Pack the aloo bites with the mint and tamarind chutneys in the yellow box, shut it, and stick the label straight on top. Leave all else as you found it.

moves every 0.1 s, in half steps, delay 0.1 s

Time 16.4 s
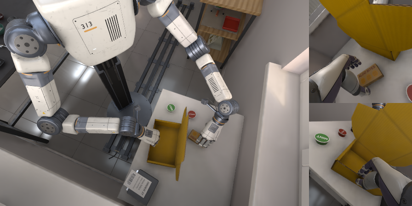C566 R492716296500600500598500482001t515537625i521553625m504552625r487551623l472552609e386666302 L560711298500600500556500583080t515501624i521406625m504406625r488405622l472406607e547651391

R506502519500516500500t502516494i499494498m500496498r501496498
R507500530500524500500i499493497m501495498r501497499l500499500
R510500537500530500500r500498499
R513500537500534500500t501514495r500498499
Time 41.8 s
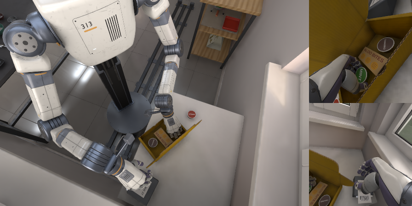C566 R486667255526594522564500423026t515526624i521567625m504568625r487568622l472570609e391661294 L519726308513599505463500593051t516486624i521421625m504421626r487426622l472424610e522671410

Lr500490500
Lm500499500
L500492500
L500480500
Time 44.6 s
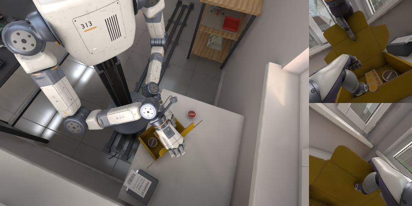C566 R520677278524593471559462429029t515523625i521567625m504568625r487568622l472570609e415664302 L508709306515585449445550567060t515490624i521415625m504414625r487414622l472413610e502675429

R500518497475500476500t500506499e465516514 Lt500505500
R497528500479500482500t501506499e469514512
R495532504487500488500
R495530504493500492500
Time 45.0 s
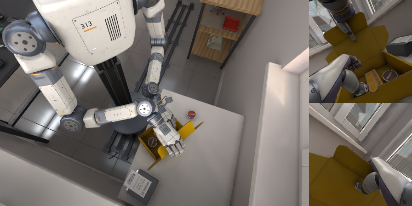C566 R520679278536582456553443437024t515528624i521567625m504568625r487568622l472570609e409667305 L508709306515585449445550567062t515491625i521415625m504414625r487414622l472413610e502675429

R497520500t500499500 Lt500504499
Rt500497501
Rl501499500
hold
hold
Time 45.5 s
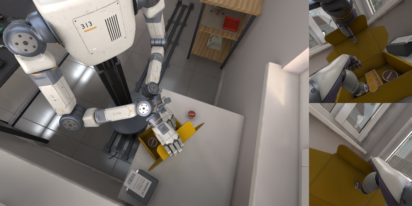C566 R520681279537581454552441438025t515527624i521567625m504568625r487568622l472571609e406668306 L508709306515585449445550567062t515491624i521415625m504414625r487414622l472413610e502675429

R496498502503502500500 L499490502t500489500i500512500m500512500r500512500l500511500
R492484507 L500476503498502499500t500488500
R488470513503500502500 L506466505496504499500t500488500i500512500m500512500r500512499l500509499
R484462515503500502500 L514466508494506501500t500490500m500505500r500506499l500508499
R482462511503500502500 L532456521494510505500t500496500i500505500m500505500r500506500l500504500
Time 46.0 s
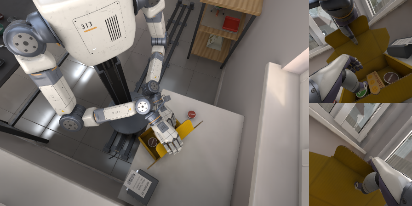C566 R518678280536582455552442437026t515526625i521567625m504568625r487568622l472570609e406668306 L509705306515584448446551567040t515481624i521427625m504426625r487426622l472424610e503675430

R476468505 L550442533494512511500i500504500m500505500l500505500
R463480483e466492479 L569434541497510518500i500501500m500501500r500503500e610444547
R447492461e444488471 L576432542499510522500t500496499i500502499m500501499e624426545
R431500441e425484467 L580432537502510524500t500497500i500501500m500501500e626412539
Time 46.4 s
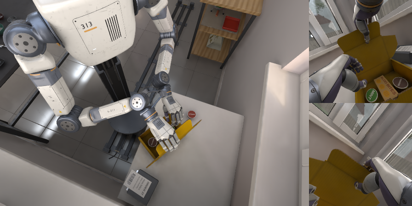C566 R513671281536583457553444436026t515526625i521567625m504568625r487568622l473570609e403668304 L518694312504583445447549569030t515477624i521432625m504431625r487431622l472430609e519668438

R422502434e415478467 L582434531505508526500i500502500e622398531
R426500435503500500500e420474467 L586440525507506530500t500495499i500504500m500502500e617384520
R439500445507500500500e432472471 L591448515510506533500t500501500i500499500m499500500
R459502462513498502500 L589464501514504535500t500501500i500499500m500501500
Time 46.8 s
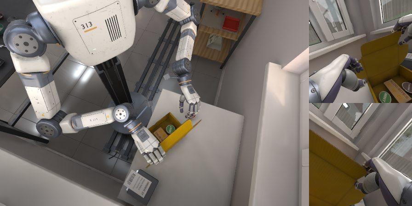C566 R500671270536583457553444436026t515526625i521567625m504568625r487568622l473570609e386663298 L532682318488584447444538573026t515474624i521433625m504432625r487432621l472430609e545646444

R476502472521496506500 L584478488516502535500
R485504476528496506500 L572492474518498533500
R488504476534496505500 L558502466518496529500
R486506475537494507500 L534508471516498522500
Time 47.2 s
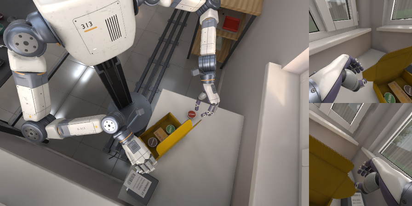C566 R491672262534589470556455430026t515526625i521567625m504568625r487568622l473570609e379658292 L551675317464583457438513577026t515474624i521433625m504433625r487432621l472430609e560628439

R487504478537494507500 L517506480510500513500
R487504478537494507500 L506504492505500506500
R487504478536494505500 L501500498
R488504479535494506500
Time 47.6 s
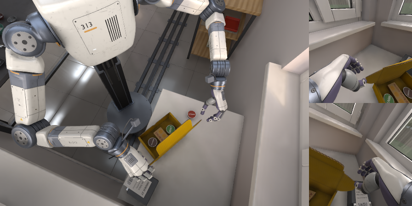C566 R488673258530595496560478423026t515526625i521567625m504568625r487568622l473570609e377651286 L556676313456582464437500577026t515474624i521433625m504433625r487432621l472430609e562628432

R489504482531496506500 L500500500
R492502487525496504500
R494502491516498502500
hold
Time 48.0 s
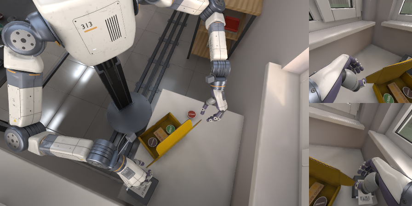C566 R486674255527594519563497423026t515526625i521567625m504568625r487568622l473570609e377647282 L556676313455582464437500577026t515474624i521433625m504433625r487432621l472430609e562628432

hold
R500500500500500500500
hold
R500502500
hold
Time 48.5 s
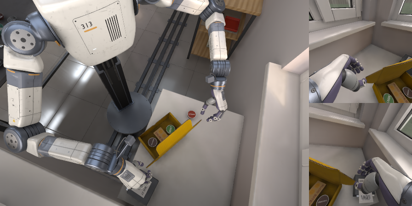C566 R486674254527594522564500423026t515526625i521567625m504568625r487568622l473570609e377646281 L556676313455582464437500577026t515474624i521433625m504433625r487432621l472430609e562628432

hold
R500502503
hold
hold
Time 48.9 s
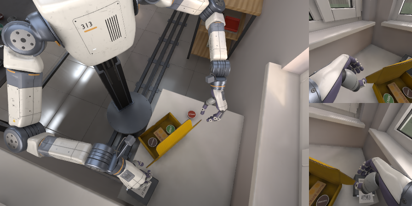C566 R486674255527594522564500423026t515526625i521567625m504568625r487568622l473570609e377646281 L556676313455582464437500577026t515474624i521433625m504433625r487432621l472430609e562628432

hold
R503512502 L494510495
R505526506 L486522492
R510540510e504510508 L480536487
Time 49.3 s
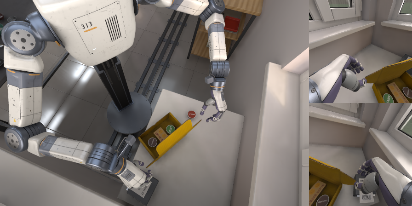C566 R486675255527594522564500423026t515526625i521567625m504568625r487568622l473570609e377647282 L556677313456582464437500577026t515474624i521433625m504433625r487432621l472430609e562628432

R513548512t500506500i500496500m500495500r500494500l500495500 L479542484t500496500i500504500m500505500r500505500l500505500
R512544511 L479538484
R508534509t500506500i500496500m500495500r500494499l500495500 L484528488i500504500m500505500r500505500l500505500
R506516505t500505500i500496500m500495500r500494499l500494500 L492514494t500497500i500505500m500505500r500505500l500505500
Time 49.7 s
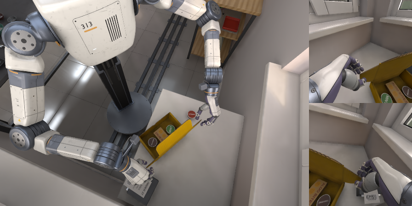C566 R488685257527594522564500423018t515531625i521564625m504563625r487562622l472565609e379650284 L551685309455582464437500577019t515470624i521436625m504437625r487436622l472434609e560634429

R500506503t500505500i500496500m500495500r500494500l500494500 L497504498t500497500m500505500r500505500l500505500
Rt500505500i500496500m500495500l500494500 Li500505500m500505500r500505500l500505500
Rt500505500i500496500m500495500r500495500l500494500 Lt500497500i500505500m500505500r500505500l500506500
Rt500505500i500496500m500495500r500494500l500494500 Lt500497500i500505500m500505500r500505500l500505500
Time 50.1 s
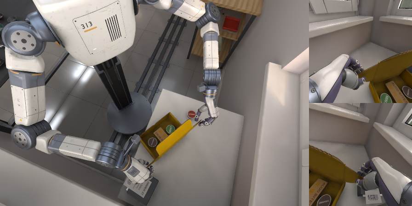C566 R489686258527594522564500423007t515537625i521559625m504558625r487556622l472558609e379651285 L550686309455582464437500577011t515468624i521441625m504443625r487442622l472440609e559636428

Rt500505500i500495500m500495500 Lt499497500i500505500m500505500r500505500l500506500
Rt500502500i500495500m500495500 Lt499496501i500505500m500504500r500505500
R501498498i500495500m500500499 Li500505500m500501500
Rt500506498i500499499m500498499r500497500l500497500 Lt500495500i500503500
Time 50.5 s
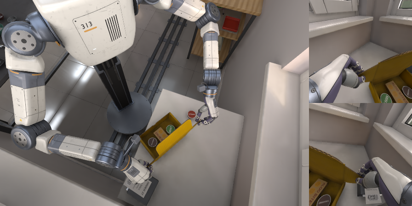C566 R489686258527594522564500423001t515539625i521555626m504554626r487551622l472553609e379651285 L550686309455582464437500577003t515464624i521447626m504448626r487447622l472446609e559636428

Rt501512496i500498498m501497498 Lt501496499i500502499m500502499r500505500l501504500
Rt501517494i499495497m501495498 Lt501491496i499505497m500504498
Rt501517494i499493498 Lt502486494i499508496m500505497
Rt501515494m500494497 Lm500505498
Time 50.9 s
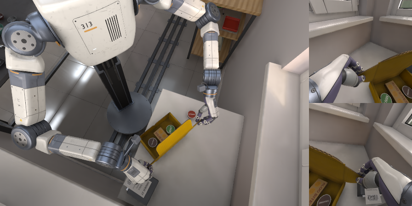C566 R489686258527594522564500423000t515541625i521554625m504554626r487548622l472551610e379651284 L550686309455582464437500577000t515462624i521448625m504448625r487453622l473450609e559636428

R497498500500502500500i500493497 L499500502500496500500i499508497
R496498502502508497500 L498500503499490502500
R492500507504518495500 L492500507496482502500t501487496
R490502513504526491500 L487502510496474502500
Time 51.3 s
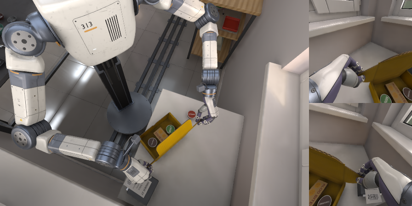C566 R488686258529593522560500420000t515541624i521554625m504554626r487548622l472551609e379651285 L550686309457581461433500574000t515462624i521448625m504448626r487453622l473451609e558637428

R491500516506532489500 L483500512495468504500
R491500518507534488500 L483500512495464504500
R491500518507536488500 L482502511495464504500
R491502518507536488500 L482502511494464505500
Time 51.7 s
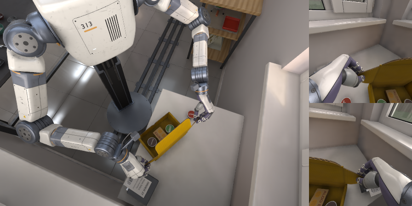C566 R487686261540590517541499409000t514541624i521554625m504555626r487548622l472551609e377656291 L548686311466579449418501557000t514462624i521449625m504447626r487453622l473451609e552645433

R493502520507536488500 L480502510494464505500m501507496e451548506
R496502522504536488500t504514495i499494498m501491497 L480502507495464504500
R499502524502536487500 L476502505493464502500
R501502526501534486500e515534551 L475502504493464502500
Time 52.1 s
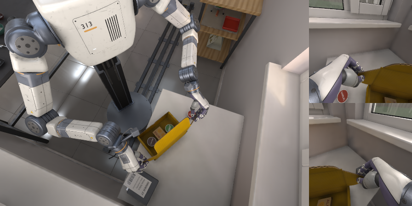C566 R485686263550586509518500402000t513541624i521553625m503557626r487548622l472551609e376663301 L545686313477577440407500536000t513461624i521449625m504446626r487454622l473451609e541655434

R501504526501534486500e516532552 L472502501493466502500
R504504525501536486500e523532557 L473502500493466502500
R504504528501536486500 L470502500492464501500
R506504535501534486500t505514495 L466502499492464501500
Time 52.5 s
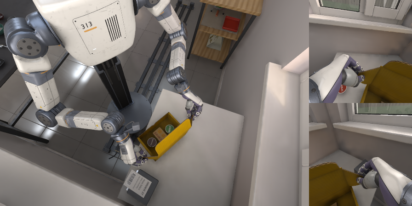C566 R485686268559580493489499401000t514541624i521554625m504555626r487548622l472550609e379670312 L541686314495573432400501508000t514461624i521448625m504447626r488455621l473451609e528665432

R509506542500534487500 L457504498492466501500t503488496m500508497r500497501
R511506548497534488500 L449504495493468500500e421534461
R512510554492530484500 L442508494493470500500e426528465
R510518560487522480500e505510554 L440514497496478499500i500510496r499496502
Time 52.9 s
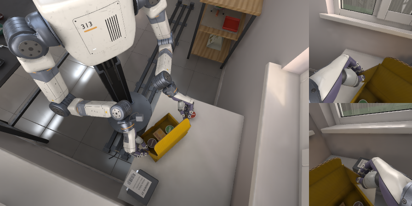C566 R486687274563575478468500405000t515541624i521555625m504553626r487548622l472550609e386676326 L535687315510570429401500486000t515461624i521447626m503447626r488456620l473451609e511674426

R501530556481514478500i499491497m500496498e477504540 L444524505496486499500
R487544548477506478500e455500537 L455536517m501504498r500499500
R479554542474500478500e446496532 L464546525498500499500
R476560539474498478500e449494525 L468550529498502499500
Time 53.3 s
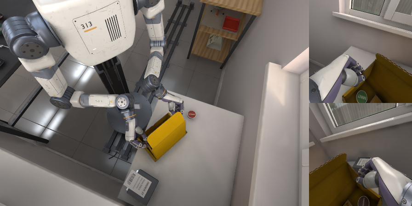C566 R485692284570559459455492411000t518541624i520557626m504552625r487548622l472550609e383677336 L524692317520567429404501473000t517462625i522446626m504450625r488452622l473451609e500676425

R478554529478498479500t500514495 L476546525498502499500
R484542518485498484500 L486534515500500500500
R491528508492500491500 L494522508t500493498i499505499m500501500
R496516505t499513495i500488495 L498512503t500499500i500499500m500500501
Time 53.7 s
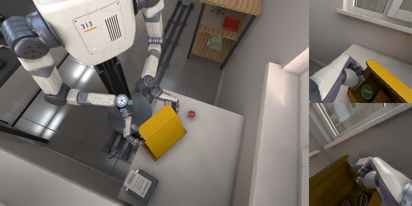C566 R481700288577542451453484413000t518542624i520557626m504552625r487548622l472550609e375676340 L521700322522566428404501472000t517463625i522447626m504450625r488453621l473451609e498675431

L499506502t500502500i500497500m500498500r500498500l500498500
Lt500503500i500495500m500495500r500495500l500495500
Rt498513495i499490496 Lt499509499i500489500m500487499r500488500l500489500
Lt499507499i500489499m500488500r500490500l500485500
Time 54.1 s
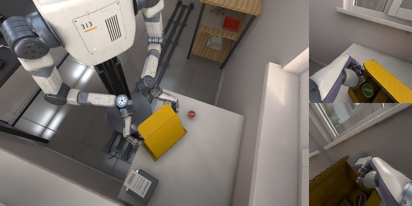C566 R480701289577541451453484413000t518541624i521556625m504552625r487548622l472550609e375676340 L521701323521566428404501473006t517465625i522443626m504447625r488449621l473448609e497675432

Lt499503499i499494499m500492500r500492500
Lt499500500i499500500r500493500
L502498501t499505500i499496500m500493500r500490500l499492500
L500492507t499517500i500484500m500486500r500479500l500484501
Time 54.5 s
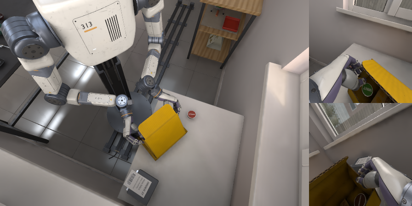C566 R480701289577541451453484413000t517541624i520556625m504552625r487548622l472550609e375676340 L521701323521566428404501473020t515470624i521435626m504437625r488438621l473434609e498675432

L496488515500502500500t500523500i500478500m500481501r500481501l498477500
L500488513502508501500t500518500m500484500l500482499
L505492506502516504500m500489500r500490500
Rt497513495i500489496 L512492501504526505500
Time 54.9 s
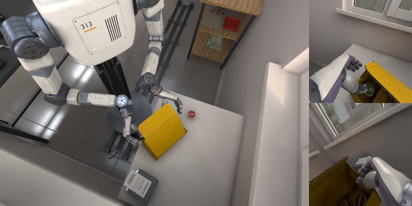C566 R480701289577541451453484413000t517541624i520556625m504552625r487548622l472550609e375676340 L520699325519567428403501475059t515491624i521415626m504418626r488418622l471412610e499674435

L519490502504532505500
L527484500506536505500m500499500e588464529
L534478498508538506500e600456523
L542472494508538506500e604448518
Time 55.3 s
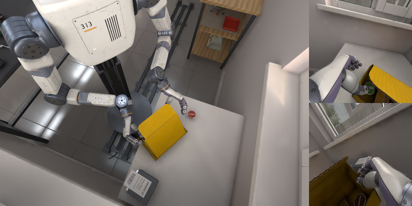C566 R480701289577541451453485413000t517541624i521556625m504552625r487548622l472550609e375676340 L524696325498570428400498500066t515494624i521413626m504413625r488412622l472410609e512669440

L546466492508538506500e606440512
L546462489508536506500e606434502
L544458485511536506500
L536456479515536504500
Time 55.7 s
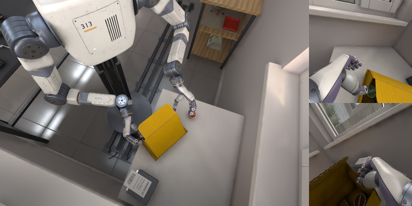C566 R480701289577541451453484413000t517541624i521556625m504552625r487548622l472550609e375676340 L532689323477573436404493526066t515494624i521413626m504413625r488412622l472410609e534657442

L525454474516536502500
L508456469516534502500
L491458461519532502500
L469466457521530498500
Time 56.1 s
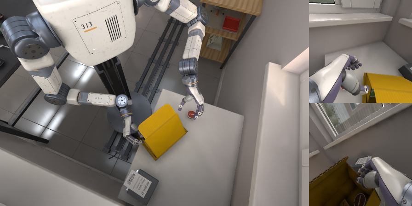C566 R480701289577541451453485413000t517541624i521556625m504552625r487548622l472550609e375676340 L535680318462579453414487549066t515494624i521413626m504413625r488412622l472410609e550645436

Rt496513495 L450470453524530495500
L431476451525528494500
L417482448528528493500e497516373
L405488449529526492500e487512363
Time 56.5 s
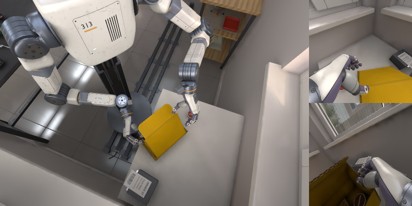C566 R480701289577541451453484413000t516541624i521556625m504552625r487548622l472550609e375676340 L524674309457587476425480563066t515494624i521413626m504413625r488412622l472410609e554646416

L401492451527524490500
L402496454526522489500
L408498459526520489500
L430500470519516492500
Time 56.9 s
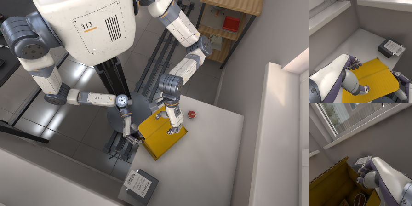C566 R480701289577541451453485413000t516541625i521556625m504552625r487548622l472550609e375676340 L503673300462592501435473571066t515494624i521413626m504413625r488412622l472410609e549649388

L456500482512510494500
L483502492
L497500498
hold
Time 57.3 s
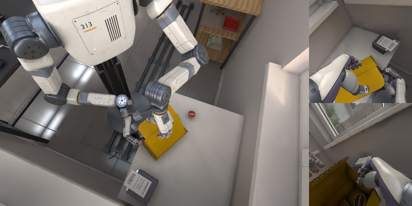C566 R480701289577541451453485413000t516541625i521556625m504552625r487548622l472550609e375676340 L495673297466594510438469572066t515494624i521413626m504413625r488412622l472410609e542648375

L500500500
hold
Rt495513495 L500504500
L498510503
L494520505
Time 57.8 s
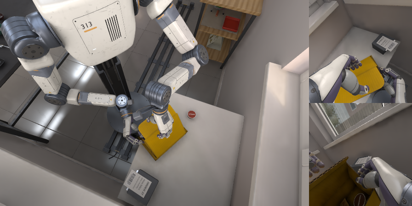C566 R480701289577541451453485413000t516541625i521556625m504552625r487548622l472550609e375676340 L495674297466593510438470572066t515494624i521413626m504413625r488412622l472410609e542648375

L490530507497500498500
L490534510493500492500
L493530510487500488500
L494524508480500483500
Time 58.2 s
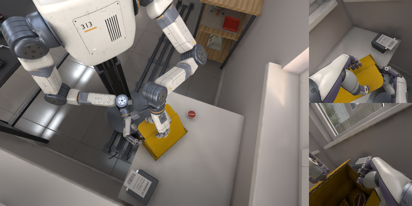C566 R480702289577541451453485413000t516541625i521556625m504552625r487548622l472550609e375676340 L493679299469595507437474573067t515495624i521413626m504413625r488412622l472410609e541651377

L495520506476500479500e503508522
L498520503472500477500t500498500
L500524500471500476500
L505528496476500479500t500496501
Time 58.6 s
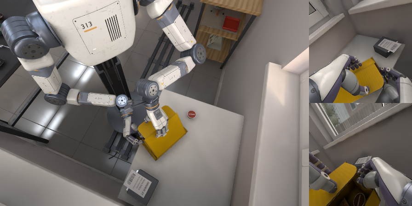C566 R480702289577542451453485413000t516541625i521556625m504552625r487548622l472550609e375676340 L493684299484598490435497576069t515496624i521413626m504413625r488412622l472410609e542653382

L510534490480500483500
L516536482t500494501
L520534477503500502500
L522530477514500511500t500494500
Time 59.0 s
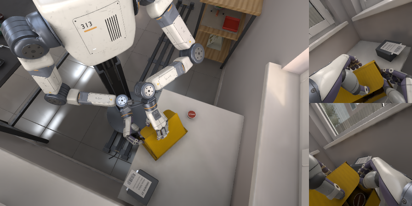C566 R481702289577541451453485413000t516541625i521556625m504552625r487548622l472550609e375676340 L495690297492598479436511576069t515496625i521413626m504413625r488412622l472410609e541655386

L521526478521500518500t500493500e506486482
L517522480521498518500e507486480
L514514485516498515500t500496500r500504500l500503500
L509508492510500510500t500493500i500503500m500503500r500506500l500506500
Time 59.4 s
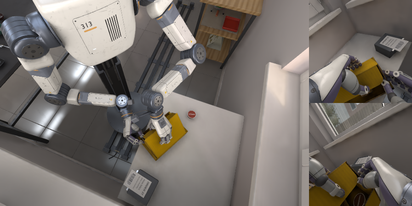C566 R481702289577541451453485413000t516541625i521556625m504552625r487548622l472550609e375676340 L498695293482598492435495576068t515495625i521413626m504412625r488412622l472410609e542653383

L505506496t501492500m500504500r500501500
hold
Lr499500500
hold
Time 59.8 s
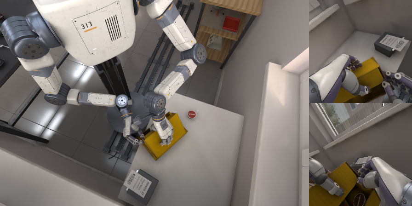C566 R481702289577541451453485413000t516541625i521556625m504552625r487548622l472550609e375676340 L499695292478598495436489576067t515495624i521415626m504413625r488414621l472416609e542653382

hold
Rt497510496i499491497m500498499 Lt501495500m500502500
R497500500t499503499i500497499m500499500 Lt501497500i500499500m500501500
R494500501t500499500i500501500m500501500r500501500l500501500 Lt501498500
R492498501t500497500i500503500m500503500r500504500l500504500 Li500498500r501500500
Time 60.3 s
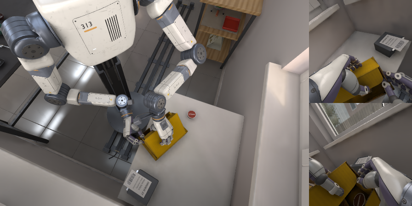C566 R480702289577541451453485413000t516540625i521556625m504553625r487548622l472550609e375676340 L499695292479598495436489576067t515496624i521415626m504413625r487414621l472416609e542653382

R484492505t499496500i500505500m500505500r500506500l500505500 Lt500498501
R471488508t499487499i500512500m500511500r499521502l500515500
R459482512500498500500t499487499i500508500m500511500r500516500l500512500 L498504503498500496500t500492501i500501500
R453480513500494503500t499489498 L495506506493500492500t501489500i500503500m499502500
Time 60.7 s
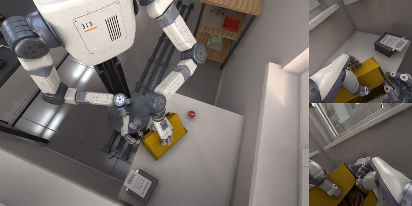C566 R477700290577542452453485413012t516533625i521562625m504558625r487556622l472557610e371675341 L499695293478597495436489576070t515498625i521414626m504412625r488414621l472416609e542653382

R463482510502488504500t499497499l501506500 L492510511485500486500
R476486505502480507500t500502500 L489512514480498483500t500493500m500503500
R483488500503472510500t500504501 L488518516479498482500t500494500i500503500m500504500l500502500
R482486494504466511500e441458436 L489522514479500482500m500505500
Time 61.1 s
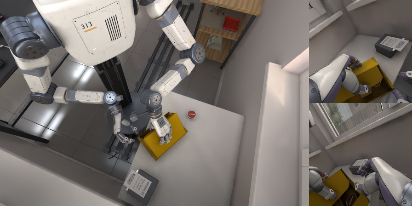C566 R470697293579544457459485410028t515524624i521567625m504566625r487567622l472567610e360671339 L498696294485598488435500576064t516492625i521415626m504412625r488413621l472416609e541655385

R481482488503462512500e440450423 L488524513480500483500t499495500l500502500
R482482481503462512500e444442418 L489526512480500483500t499497500m500504500
R482482477503462512500e452438417 L490526510480500483500t499498500i500501500
R486480469502462514500e459430412 L492526511482500484500t499499500m500503500
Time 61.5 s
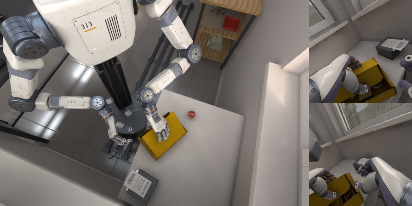C566 R466694292583553481488485402024t515527625i521567625m504566625r487567622l473569610e348661324 L496700296499596472437522574062t516492625i521416626m504413625r488413621l472418609e538659390

R486480462499462514500e467424413 L494520508484500488500t499500500
R486482452498462513500e473418415 L495516506489500492500i499500500
R487484443495464514500 L498510503r499500500
R489488437490464513500 Lt499499500
